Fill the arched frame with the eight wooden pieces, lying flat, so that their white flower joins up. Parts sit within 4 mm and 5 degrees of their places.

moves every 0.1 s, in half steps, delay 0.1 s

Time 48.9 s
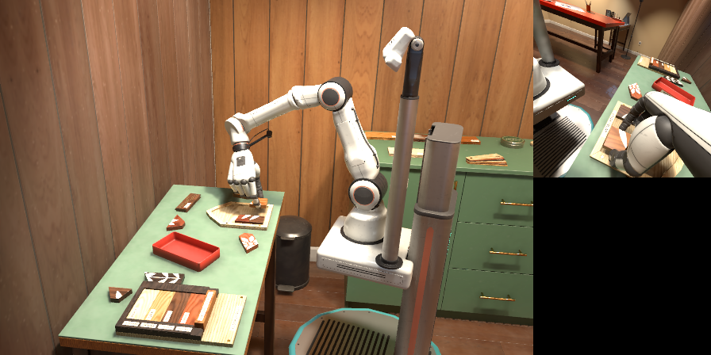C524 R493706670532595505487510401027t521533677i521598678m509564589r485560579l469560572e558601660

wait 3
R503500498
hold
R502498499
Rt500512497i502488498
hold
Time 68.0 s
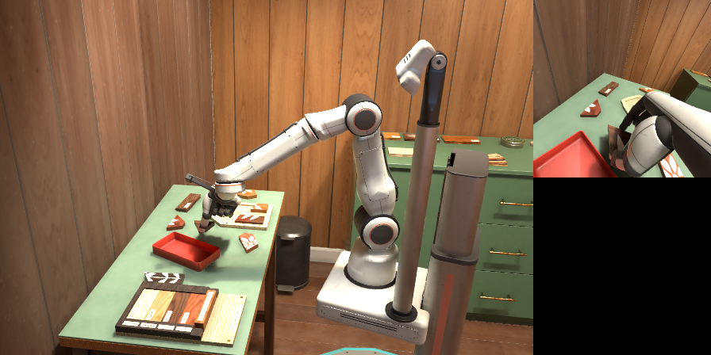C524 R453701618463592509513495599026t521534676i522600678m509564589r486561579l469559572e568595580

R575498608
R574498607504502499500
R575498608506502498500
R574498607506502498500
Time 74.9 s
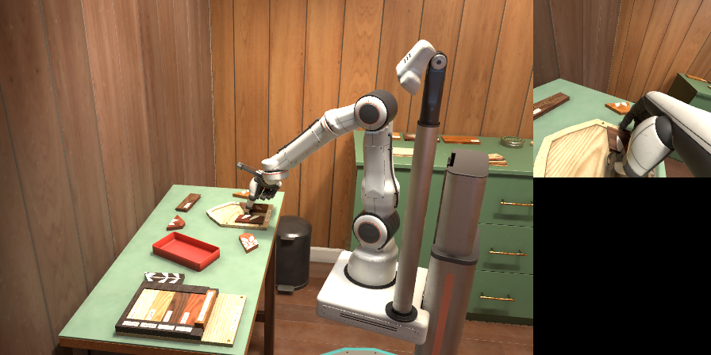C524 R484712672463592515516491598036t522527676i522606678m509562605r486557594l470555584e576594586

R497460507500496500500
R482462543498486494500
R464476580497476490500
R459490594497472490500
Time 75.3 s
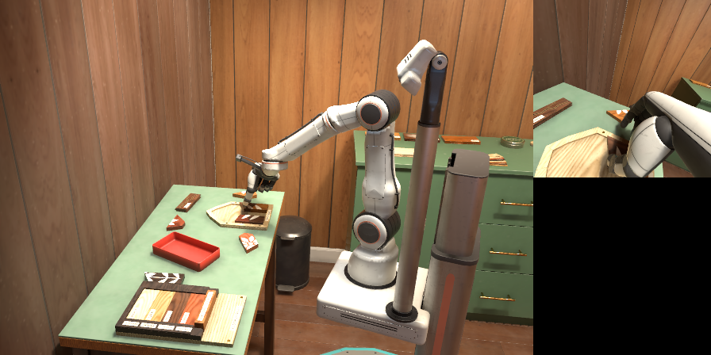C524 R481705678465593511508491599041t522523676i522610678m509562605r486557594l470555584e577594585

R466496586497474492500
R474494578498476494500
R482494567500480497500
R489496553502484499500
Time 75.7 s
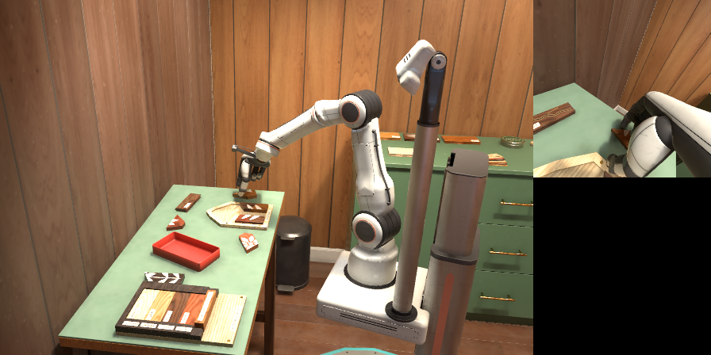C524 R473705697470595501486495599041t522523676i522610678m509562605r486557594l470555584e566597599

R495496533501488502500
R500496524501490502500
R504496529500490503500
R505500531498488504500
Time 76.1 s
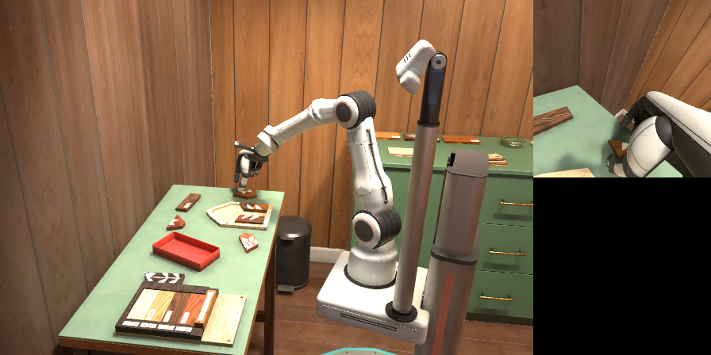C524 R472705703470595498477495597041t522523676i522610678m509562605r486557594l470555584e564599604

R508500529498488504500
R510498525497488507500
R514498519497490507500
R515500514497492507500
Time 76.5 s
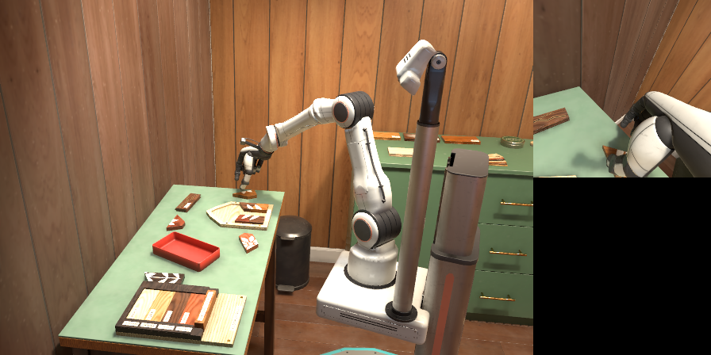C524 R474705709467594492469497595041t522523676i522610678m509562605r486557594l470555584e564600608

R521498509496490508500
R530500508494490512500
R537500503493490515500
R540500498492492516500
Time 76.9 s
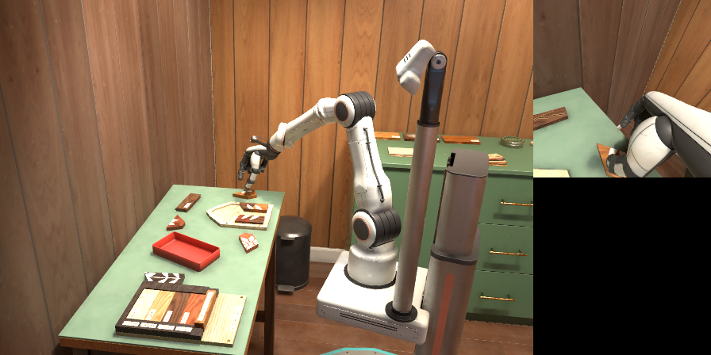C524 R478705711462591487463498593041t522523676i522610678m509562605r486557594l470555584e566601610

R536500496492494513500
R528500495494494512500
R529504492493494510500
R535508490491496511500
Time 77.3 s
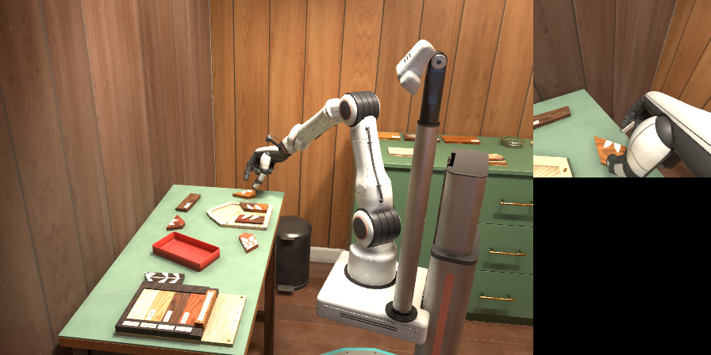C524 R485705709454586480459499591041t522523676i522610678m509562605r486557594l470555584e569601612

R530512493493498510500
R515514497496498505500
R505510496
R502502499500500500500
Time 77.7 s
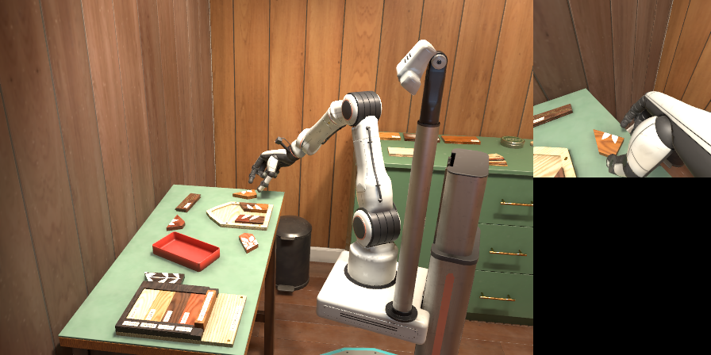C524 R489708708449583476457500590041t522523676i522610678m509562605r486557594l470555584e571601614

R502498499
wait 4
R500498497
hold
hold
R491502491
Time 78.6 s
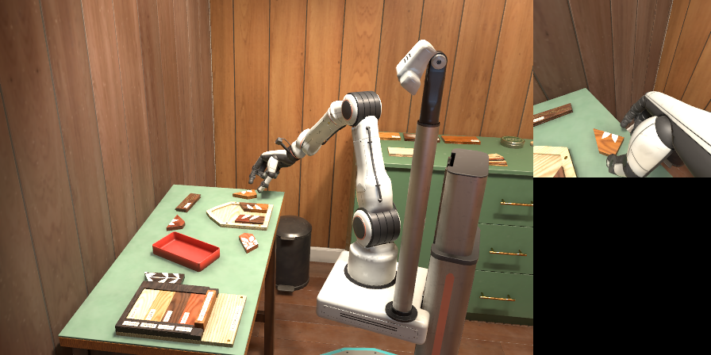C524 R490708708449583476457500590041t522523676i522610678m509562605r486557594l470555584e571601614

R481506487
R474508484
R474510484502500499500
R479518485
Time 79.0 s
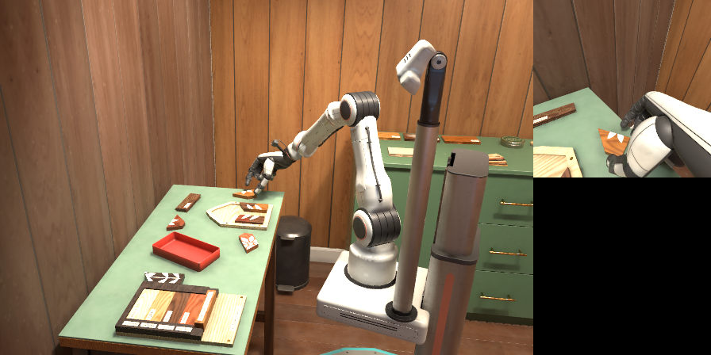C524 R485709706449583476457500590041t522523676i522610678m509562605r486557594l470555584e570601614

R485526489
R494526495
R499518498
R502508499
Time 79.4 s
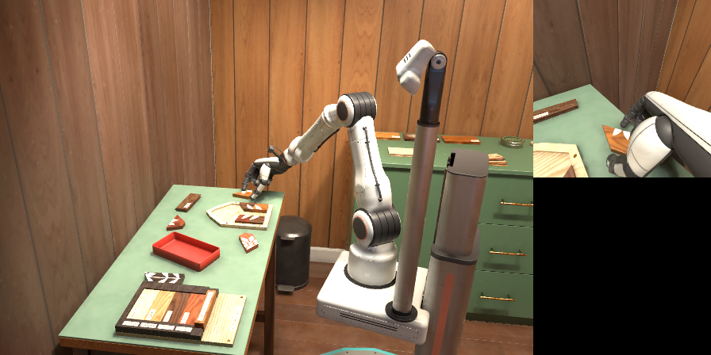C524 R482715704450583476457500590041t522523676i522610678m509562605r486557594l470555584e568602615

hold
Rt498500501
hold
Rt498503500i499497500
R499498498t499509500i500491500
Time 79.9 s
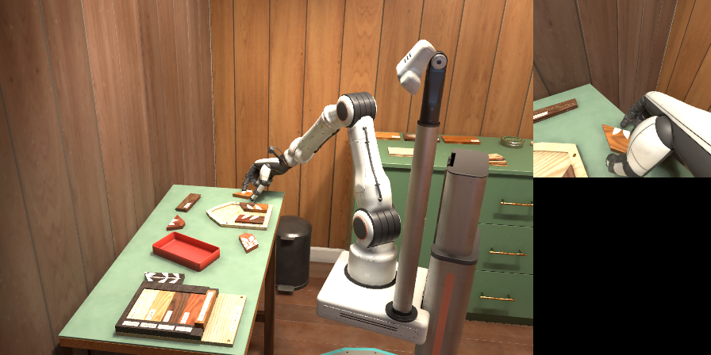C524 R483715704450583476457500590041t523524677i522610678m509562605r486557594l470555584e568602616

R499496498t499513500i500488500
Rt499513500i500487500
Rt499501499i500497499
Rt500505498i501493498m500500498r500501498l501500498
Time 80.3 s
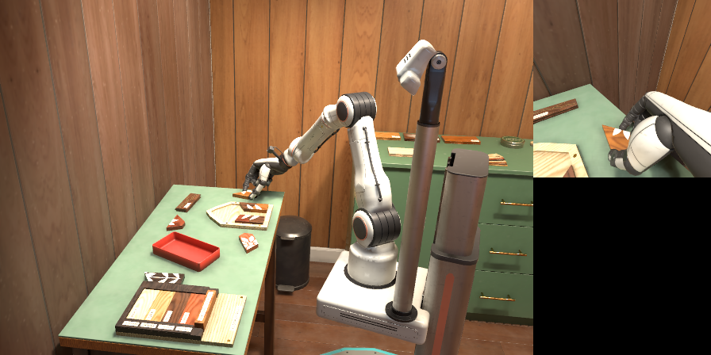C524 R482715704450583476457500590027t522533677i521600679m509562605r486557594l470555584e568602616

Rt500510497i501489497m500499495r500500496l501501496
Rt501513498i501489498r500500496
Ri501489498m500500495r500500496l501501496
Ri501488498m500500495r500500496l501501497
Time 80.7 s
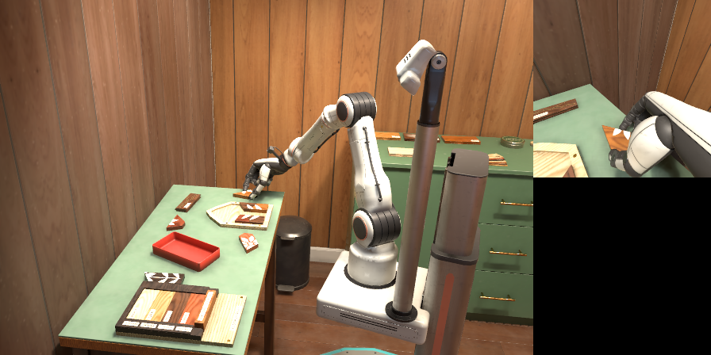C524 R482715704450583476457500590025t522534676i521599678m509561600r486557589l470556580e568602616

Rr500500496l501501497
Rm500500496r500501496l500501497
Rm500500496r500501496l500500497
Rm500500496r500501496l500501497
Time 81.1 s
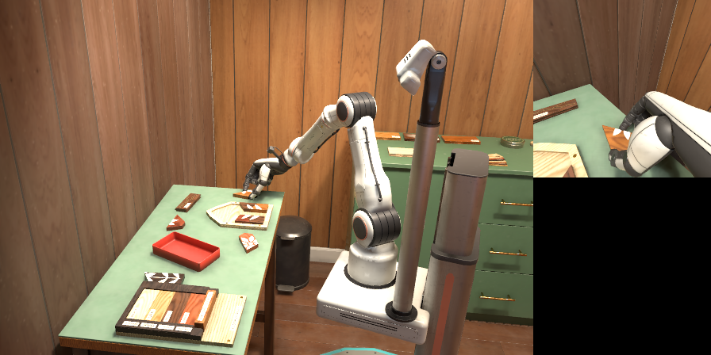C524 R482715704450583476457500590025t522533677i521599678m509561594r486558584l470558576e568602616

Rm500501496r499501496l500501497
R502494499
R502478499m500502498r499502498l500501498
R500460493
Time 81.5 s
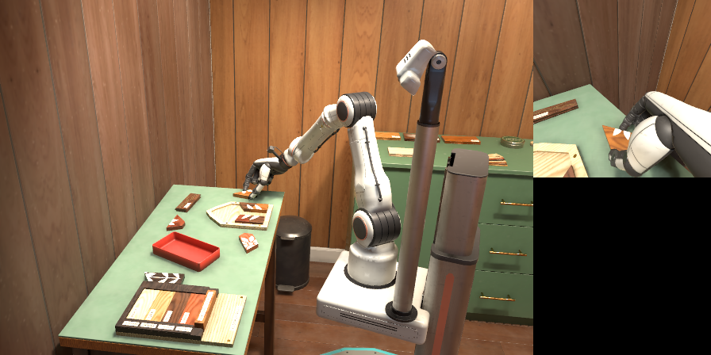C524 R482713704450583476457500590026t522533677i521599678m509562590r486559580l469559573e568602615

R492450471501504492500
R482452451504506482500m500501499r500502499
R479468444506506481500
R480486445504506482500
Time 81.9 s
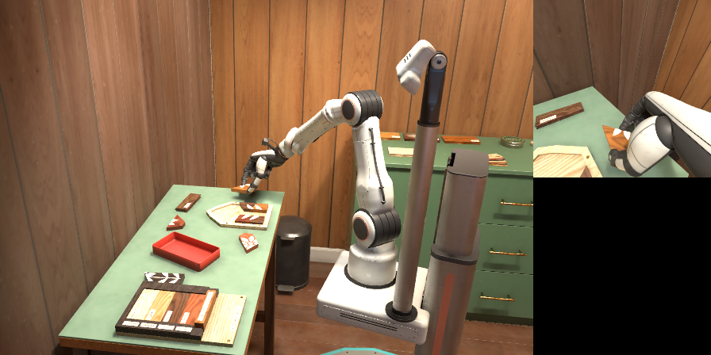C524 R480705697456587480460501592027t522533677i521599678m509564589r486561579l469559572e570598606

R481496450504508485500
R482496451503508488500
R485496459501506492500
R489498471499506496500
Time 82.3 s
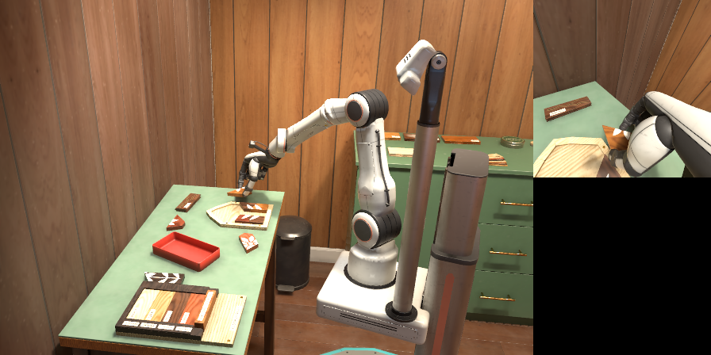C524 R477704686464592485467502594027t522533677i521599678m509564589r486561579l469559572e572596595

R491500474498506497500
R491498467498508497500
R487498458498510497500
R485498452496514498500
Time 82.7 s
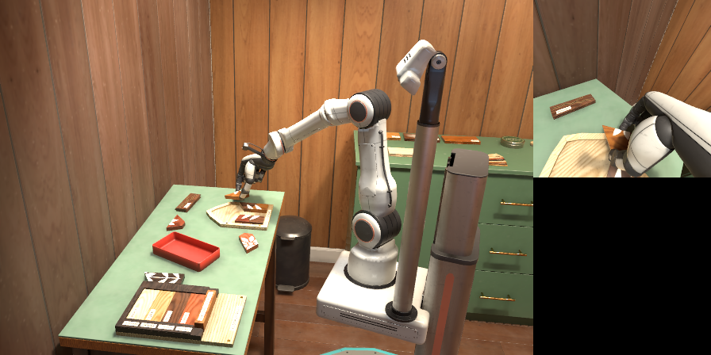C524 R474704679465593486473504596027t522533677i521599678m509564589r486561579l469559572e573595592

R487498455496514501500
R490498463497512502500
R491500470497512502500
R491500470498512504500
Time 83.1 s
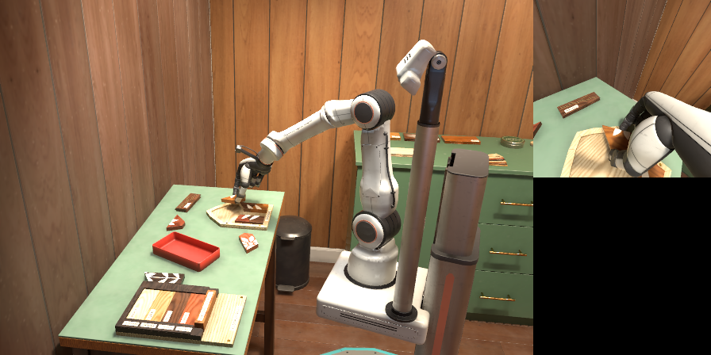C524 R472704671463592488483506598027t522533677i521599678m509564589r486561579l469559572e575594588

R490500463497514507500
R489500451495520511500
R488500449495522514500
R490500458497520512500
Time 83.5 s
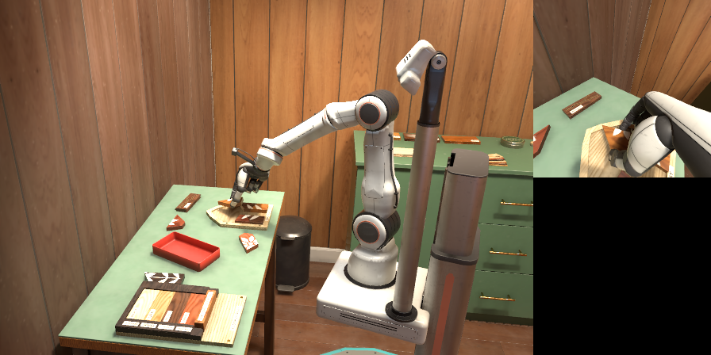C524 R469704663457590491494507600027t522533677i521599678m509564589r486561579l469559572e577594586

R493502466495516511500
R495504469495514511500
R495506472498514511500
R494510467498516511500
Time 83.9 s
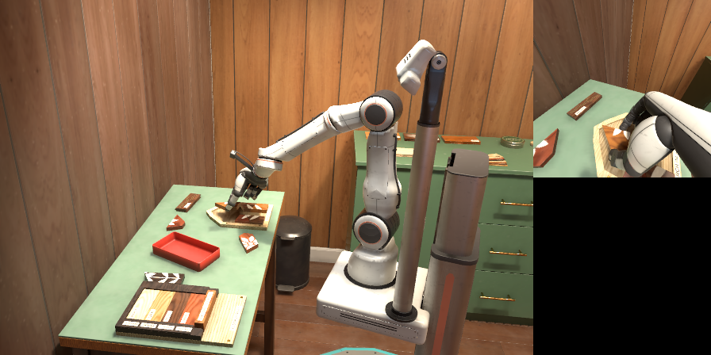C524 R467704656448586496506509599027t522533677i521599678m509564589r486561579l469559572e579594583

R493512473498514511500
R497514485499508506500
R499512496
hold
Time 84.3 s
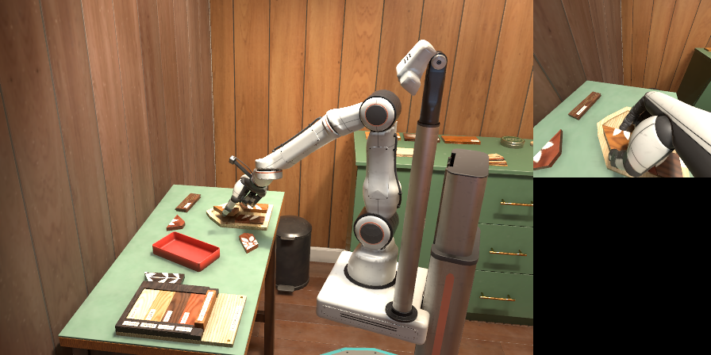C524 R465707652443582500514509599027t522533677i521599678m509564589r486561579l469559572e579594583

hold
hold
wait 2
R501500502
hold
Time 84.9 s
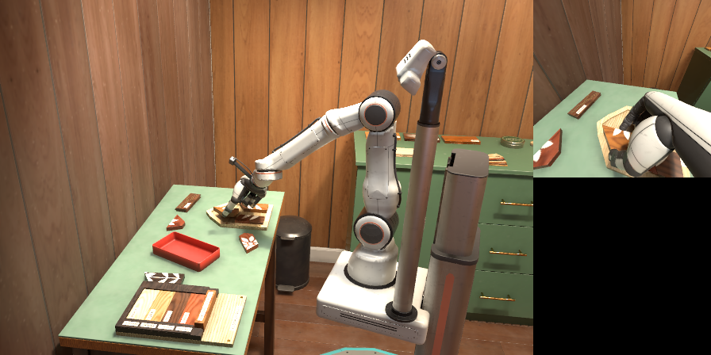C524 R465707652443582500514509599027t522533677i521599678m509564589r486561579l469559572e578594583

hold
R503498500
hold
hold
hold
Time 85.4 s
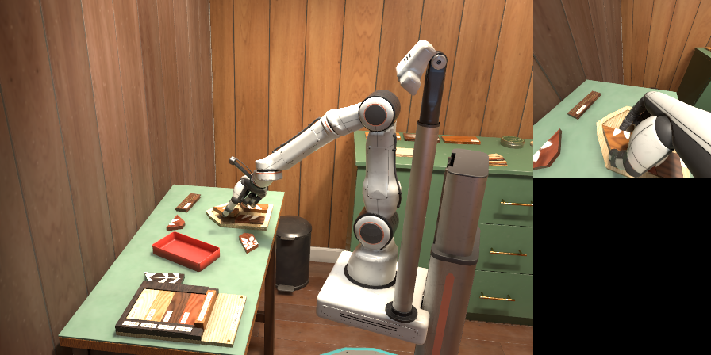C524 R466707652443582500514509599027t522533677i521599678m509564589r486561579l469559572e578594583

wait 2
R500502497500502500500
R500506497
R502512499
R502516499
R502518499
